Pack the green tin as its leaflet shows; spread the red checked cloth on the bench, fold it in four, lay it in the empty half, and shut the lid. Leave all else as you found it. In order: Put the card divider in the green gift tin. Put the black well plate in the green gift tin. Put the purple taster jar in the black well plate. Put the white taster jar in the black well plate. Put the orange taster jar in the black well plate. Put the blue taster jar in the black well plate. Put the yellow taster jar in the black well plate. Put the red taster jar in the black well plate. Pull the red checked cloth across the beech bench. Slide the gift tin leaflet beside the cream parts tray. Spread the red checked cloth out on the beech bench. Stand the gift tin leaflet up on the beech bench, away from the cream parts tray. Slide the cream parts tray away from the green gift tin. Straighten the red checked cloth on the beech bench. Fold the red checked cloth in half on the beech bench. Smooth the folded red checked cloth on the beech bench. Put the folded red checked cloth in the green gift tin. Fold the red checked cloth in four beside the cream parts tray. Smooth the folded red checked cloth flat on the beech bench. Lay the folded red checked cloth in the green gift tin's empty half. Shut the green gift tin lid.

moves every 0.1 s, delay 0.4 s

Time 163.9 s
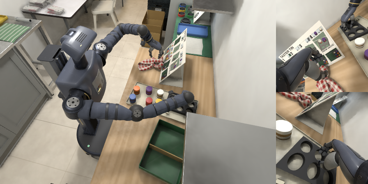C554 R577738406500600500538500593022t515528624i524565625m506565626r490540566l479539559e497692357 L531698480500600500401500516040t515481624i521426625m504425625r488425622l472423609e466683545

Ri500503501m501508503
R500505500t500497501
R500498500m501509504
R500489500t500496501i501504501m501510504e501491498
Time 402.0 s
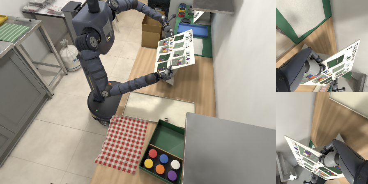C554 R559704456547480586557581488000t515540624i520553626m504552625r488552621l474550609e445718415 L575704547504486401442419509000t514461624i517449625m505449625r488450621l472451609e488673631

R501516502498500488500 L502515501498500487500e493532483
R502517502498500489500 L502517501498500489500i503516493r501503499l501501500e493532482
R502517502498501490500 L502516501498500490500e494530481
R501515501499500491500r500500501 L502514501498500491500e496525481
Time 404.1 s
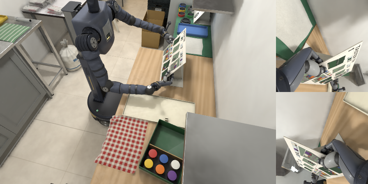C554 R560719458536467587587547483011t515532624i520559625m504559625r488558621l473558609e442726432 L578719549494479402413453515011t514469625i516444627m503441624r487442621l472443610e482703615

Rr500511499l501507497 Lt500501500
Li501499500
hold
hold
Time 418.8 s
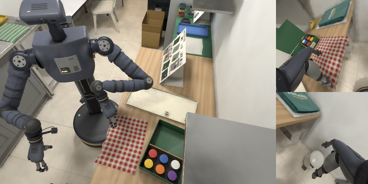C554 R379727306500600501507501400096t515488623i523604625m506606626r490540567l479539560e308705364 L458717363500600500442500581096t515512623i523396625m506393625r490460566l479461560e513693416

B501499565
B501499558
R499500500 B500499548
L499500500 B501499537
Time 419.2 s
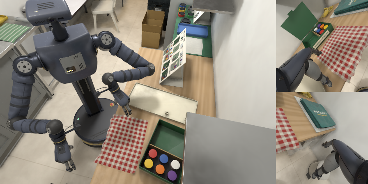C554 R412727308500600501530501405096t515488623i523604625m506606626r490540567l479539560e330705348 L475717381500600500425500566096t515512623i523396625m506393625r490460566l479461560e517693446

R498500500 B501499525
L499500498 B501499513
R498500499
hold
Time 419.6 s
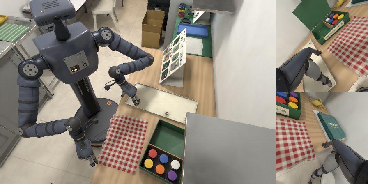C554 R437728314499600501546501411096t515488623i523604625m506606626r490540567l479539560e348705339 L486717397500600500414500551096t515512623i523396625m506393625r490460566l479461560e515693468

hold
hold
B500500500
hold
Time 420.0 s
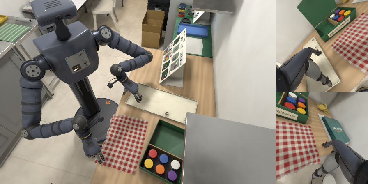C554 R443728316499600501550501414096t515488623i523604625m506606626r490540567l479539560e353705337 L488717401500600500412500547096t515512623i523396625m506393625r490460566l479461560e514693473

hold
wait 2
R503501498500496500500t500508501i500497500m500497499 L499502497500499500500t500497501i500503501m500504500
R507502496500492500500t500516501i500488500m500488499 L498505493500498500500t500489502i500512501m500512500e500500491
R512503493500488500500t500515501m500488500 L497508487500497500500t500488501m500512500e501498485
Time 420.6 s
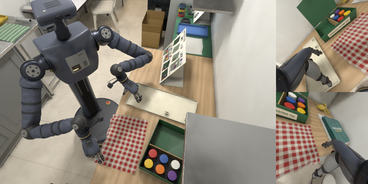C554 R442727316499600501550501414096t515488623i523604625m506606626r490540567l479539560e353705337 L488717401500600500412500547096t515512623i523396625m506393625r490460566l479461560e514693473

R515504492500485500500t500512500i500493499m500487500 L497510483500496500500t500488500i500509499m500512500e500498481
R516505491500483500500i500492499m500488500 L496512479500495500500t500491499i500508499m500512500e498500477
R517505491500482500500t500505500i500495500m500495500 L495514477500494501500t501500500i500499500m500501500e495502475
R517505491500482499500t500502500i500495500m500496500 L494515476500494501500t500491500i500505500m500505499r500500499l500500499e492505474
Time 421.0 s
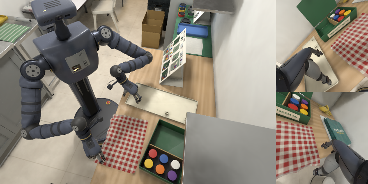C554 R444728315499600501557501418082t515500624i523594627m506598625r490540567l479539560e353704336 L488719399500600500411500546087t515505625i523405627m506402625r490460566l479461560e514694471

R517505491500482499500t500505500i500499500m500499500r500500499 L494516476500494500500t500495500m500503500r500499500l501500500e491507475
R517505491500482499500t500509500i500498500m500496500r500500497l500500498 L495515476500494500500t500496500i500503500e489507476
R517504491500483499500t500499500m500499500r501500500l501500500 L495514476500494500500t500496500i500501500m500503500
R517504492500483500500r500500501l500500501 L495513479500495500500t499500500m500501500
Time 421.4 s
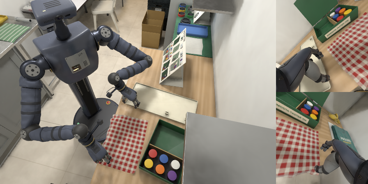C554 R451730311498600501576502435063t515509624i523586625m506587625r490540567l479539560e355702334 L486724390499600500408499538071t515497624i523410626m506411625r490460566l479461560e513693462

R515504492500483500500t500495500l500500501 L496511483500496500500t500501500
R512503493500487499500 L497508488499497501500t500502500r500501500
R509502496500491499500 L498505492499498500500
R505501499 L499502496500499500500
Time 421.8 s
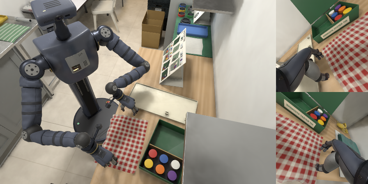C554 R459732307499600501590502457056t515513624i523584625m506584625r490540565l479539559e359699332 L483731379499600501405499530059t515489624i523415626m506416625r490459566l479461560e508696451

R501500499499498500500
hold
hold
R500508501 L500508500
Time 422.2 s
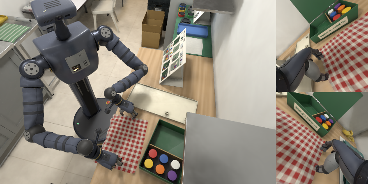C554 R464734305499600501596501474060t515510624i523584625m506584625r490540566l478539560e364697330 L482734374499600500404499526060t515491624i523415626m506416625r490460566l479461560e505699446

R500516501 L500516500
R500522500 L500522501
R500523500 L500523501
R500521501 L500520500e498504504
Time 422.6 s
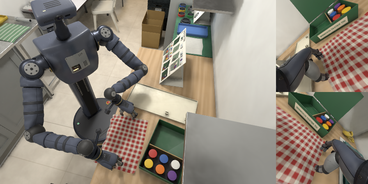C554 R464734304499600500597501474060t515510624i523584625m506584625r490540566l478539560e365697330 L482734374499600500404498526060t515491624i523415626m506416625r490460566l479461560e505699446

R500514500 L500515500e499502502
R500507500 L500507500
hold
Lm500499500
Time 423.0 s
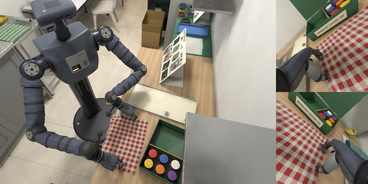C554 R464743305499600500597501474060t515510624i523584625m506584625r490540566l478539560e365700332 L482743375498600501404498526060t515491624i523415626m506416625r490460566l479461560e503701448

Li501501500
hold
R500501500 Lm500499501
R500502500m501500501
hold
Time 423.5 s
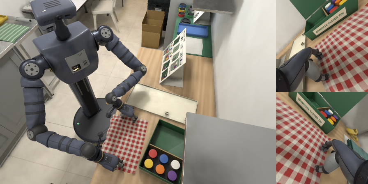C554 R464746305499600500597501474060t515510624i523584625m506584625r490540566l478539560e365701333 L482746374499600500403499526060t515491624i524415625m506416625r490460566l479461560e503702448

hold
Rt500505500i500495500m500495500 Lt500495500i500505500m500505500
hold
Rt500505500i500495500m500495500 Li499505500
Rt500504500i501495500m500495500 Lt500496500i499505500m500505500
Rt500504500i501495500m500495500 Lt500496500i500505500m500505500
Rt500504500i500495500m500495500 Lt500496500i500505500m500505500
Rt500504500i500495500m500495500 Lt500496500i500505500m500504500
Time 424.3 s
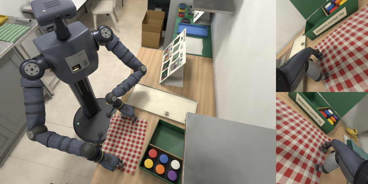C554 R464746305499600500597501474052t515513624i523580625m506581625r490540566l478539560e365701333 L482745374499600500403499526053t515487624i524419625m506420625r490460566l479461560e503702448

Rt500504500i500495500m500495500 Lt500496500i500505500m500504500
Rt500504500i500495500m500495500 Lt500496500i500505500m500504500
Rt500505500i500495500m500495500 Lt500496500i500505500m500504500
Rt500505500i500495500m500495500 Lt500495500i500506500m500504500
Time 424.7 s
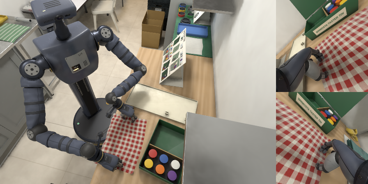C554 R464746305499600500597501474042t515517625i524574625m506575625r490540566l478539560e365701333 L482745374499600500403499526044t515483625i524423626m506425625r490460566l479461560e503702448

Rt500505500i500495500m500495500 Lt500495500i500506500m500504500
Rt500505500i500495500m500495500 Lt500495500i500506500m500504500
Rt500506500i500495500m500495500 Lt500495500i500506500m500504500
Rt500506500i500495500m500495500 Lt500495500i500506500m500504500
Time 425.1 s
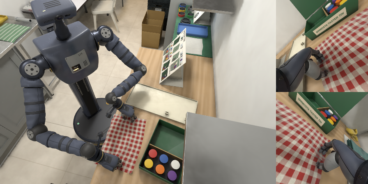C554 R464746305499600500597501474032t515522625i524568625m506569625r490540566l478539560e365701333 L482745374499600500403499526034t515478625i524428626m506430625r490460566l479461560e503702448

Rt500506500i500495500m500495500 Lt500495500i500506500m500504501
Rt500506500i500495500m500495500 Lt500495500i500506500m500504501
Rt500506500i500494500m500495500 Lt500495500i500506500m500505500
Rt500507499i500494500m500495500 Lt500495500i500506500m500506500
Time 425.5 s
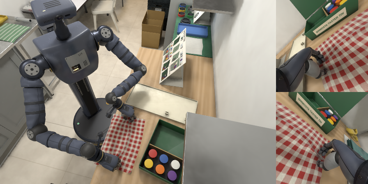C554 R464746305499600500597501474020t515527625i524563625m507563625r490540566l478539560e365701333 L482745374499600500403499526022t515472625i524435626m506435625r490460566l479461560e503702448

Rt500507499i500494500m500495500 Lt500495500i499507500m500506500
Rt500506500i500494500m500495500 Lt500494500i499507500m500505500
Rt500504500i500494499m500495500 Lt499494500i500507499m500506500
Rt500506500i499495499m500494500 Lt500494499i500508498m500506499
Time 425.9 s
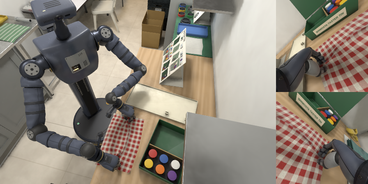C554 R464746305499600500597501474008t515533625i524556626m507556625r490540566l478539560e365701333 L482745374499600500403499526010t515466625i524442626m506441626r490460566l479461560e503702448

Rt500508499 Lt500494499m500507499
Rt501510497i498495498m499496498r500500499 Lt501486496i498507498m499506497r500500499l500500499
Rt502521492i497490496m498491495r500500497l501500498 Lt502475491i496511496m499511494r500500497l500500497
Rt504531486i495485493m498486491 Lt504467485i494515493m498515491
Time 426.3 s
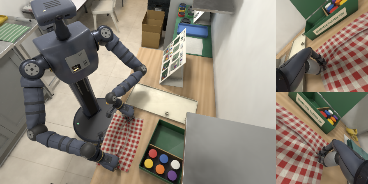C554 R464746305499600500597501474000t515537625i525551626m507551626r490540566l478539560e365701333 L482745374499600500403499526000t515462625i524448626m506446626r490460566l479461560e503702448

Rt504533485i494485493m499485491r500500497l501500497 Lr500500497l501500497
Rr500500497 Lt504468485r500500497l501499497
Rr500500497l501500497
Ri494489495r500500497 Lr500500497l500500498
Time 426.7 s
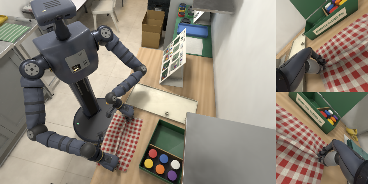C554 R464746305499600500597501474000t514539625i524549625m506550626r490540565l479539559e365701333 L482745374499600500403499526000t515460625i525450626m507448626r490460564l479461558e503702448

Rr500500497l500500498 Lr500499497l500500498
R499500499i495487494r500501497l500500498 L501500500l500500498
R498491499i499485493l500501498 L499492500r500499498l500499498
R497479500r500501498l500501498 L498480501
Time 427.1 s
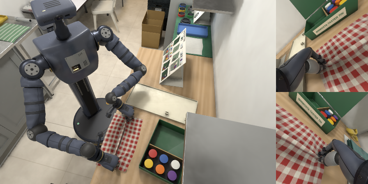C554 R464746305499600500597501474000t513540625i525546624m505550626r490540561l479539555e365701333 L482745374499600500403499526000t515460625i525450626m507448626r490460561l479460555e503702448

R495466501r500501498 L495467502r499499499l500499499e506488490
R492459502i495487494r500501499l500501499 L490459502l500499499e519463479
R486457504r500501499l500501499 L484457503r500499499e527437468
R479459506r500502499l500501499 L479459505r500499499e522427464
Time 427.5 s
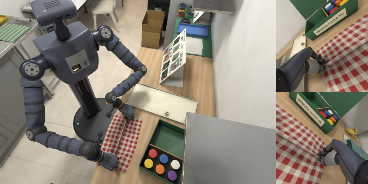C554 R463743305499600500597501474000t513540625i523547625m505550626r490540558l479540553e364701333 L482743374498600501404498526000t515459625i525450626m507448626r490459558l479460552e503702448

R470464507 L471464508r500499499e509430462
R463468510 L463468511r500499499e498437462
R458474512r499501500 L458473512e486447461
R458478512 L458478512e480457464
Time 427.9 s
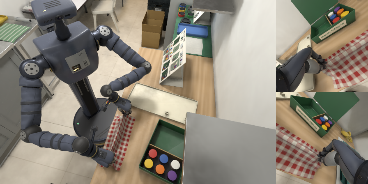C554 R459727306499600500597501474000t513540625i523547625m505550626r490541556l478541551e361696329 L477726376499600500404499526000t515459625i525450626m507448626r490458556l478459551e510687440

R466484509 L466484510e480470472
R477490506 L477490507e484478481
R490496504 L489495503
R498499501
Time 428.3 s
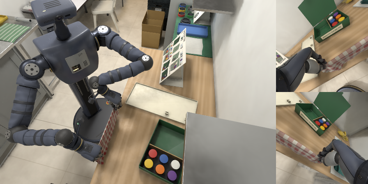C554 R443714310499600499597501474000t513540625i523547625m505550626r490543556l478542551e347690327 L461714380499600500404499526000t515459625i525450626m507448626r490457556l478459551e510661424

R501500500
hold
hold
hold
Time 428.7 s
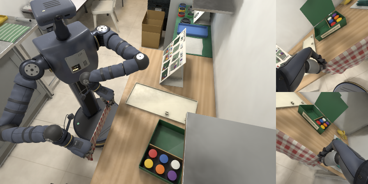C554 R434710313499600500597501474000t513540625i523547625m505550626r490543556l478542551e336686328 L453710382499600500403499526000t515459625i525450626m507448626r490457556l478459551e503651415

L500500501
hold
hold
R508507498 L508508498e504493503
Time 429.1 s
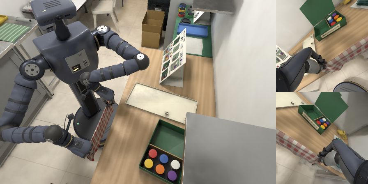C554 R434710312499600500597501474000t513540625i523547625m505550626r490543556l478542551e337686328 L453710382499600501403498526000t515459625i525450626m507448626r490457556l478459551e503651415

R517516495 L517516495e508488508
R527524493 L527523492e512496513
R532528492 L533528492e516504517
R534531491 L534531492
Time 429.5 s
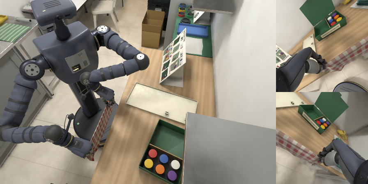C554 R435710312499600500597501474000t513540625i523547625m505550626r490543556l478542551e337686328 L453710382498600501404498526000t515459625i525450626m507448626r490457556l478459551e503651415

R534531491 L533530492
R533531491 L533530491
R532531491 L533531491
R533529491 L533530492
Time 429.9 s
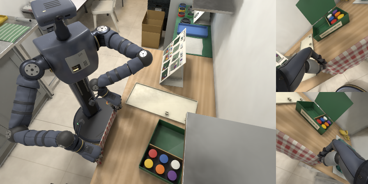C554 R446721309498600501597502474000t513540625i523547625m505550626r490543556l478542551e346692328 L465721379498600501403498526000t515459625i525450626m507448626r490457556l478459551e508649420

R533528491 L533528492
R533523491 L533523491
R532517492 L532518492
R528512493 L528512493
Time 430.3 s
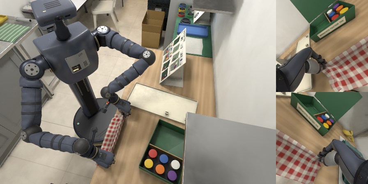C554 R460734305498600501597502475000t513540625i523547625m505550626r490543556l478542551e360697330 L479734375498600501404498526000t515459625i525450626m507448626r490457556l478459551e513655427

R522508494 L522508494
R512504496 L512503496
L504501499
hold
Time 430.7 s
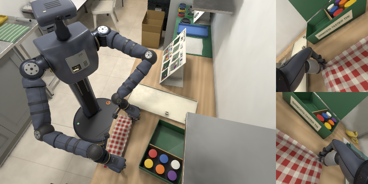C554 R475743302498600501597502475000t513540625i523547625m505550626r490543556l478542551e375699333 L493743372498600501404498526000t515459625i525450626m507448626r490457556l478459551e516659433

hold
hold
hold
R502500500t505527488i497490495m500488493r500500501l500500501 L501500500t503474488i495511495m498511493r500500501
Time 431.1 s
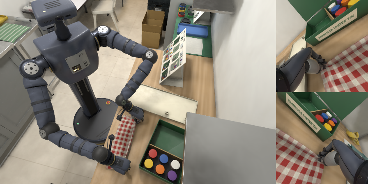C554 R479745301499600500597501474000t513540625i523547625m505550626r490543556l478542551e382698334 L498745370498600501404498526000t515459625i525450626m507448626r490457556l478459551e517660435

R503500499t503510495i500503500m501502497r500500503l501499503 L502500499t501497497i501490502m499492499r500501502l500500503
R504500499t502489499i500519501m501517499r501496506l501498507 L504500499t500524500i501472501m500472500r500502506l501502507
R504500499t501481500i500522501m499521500r500497508l501498504 L504500499t501530501i500467500m499470500r500502509l500501505
R503499499t501478501i500521500m500519501 L503500499t500533501i499476499l500501503
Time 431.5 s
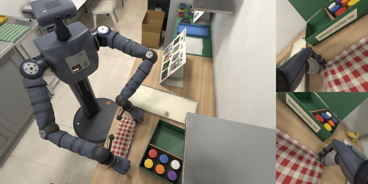C554 R479745300499600500597501474000t513540625i523547625m505550626r490543556l478542551e382698334 L498745370498600501404498526000t515459625i525450626m507448626r490457556l478459551e517660435

R502499499t500489500i499511499m500508500r500501503l500500502 L503499499t500518499i498487498m499488499l500500502
R503500499i499504500r500500502 L503499499
R503500499m500499500 L503500499
R503500500l500500502 L503500500i500499500l500500501
